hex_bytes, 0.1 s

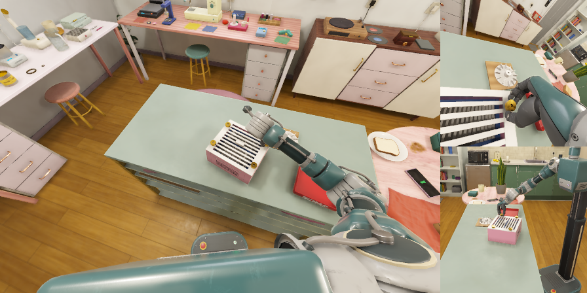R 212 595 389, -1 100 1, 90 0 44, 21, tips 14 25 125, 24 63 126, 6 60 126, -10 40 66, -21 39 59. Base. Head -5 58. Camera 729, 0 85 53, 100 0 0

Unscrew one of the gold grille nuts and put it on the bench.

800800800800800800F478008407F37F37E67F38007EA7EE8008007DA80280C7DF800800800800800
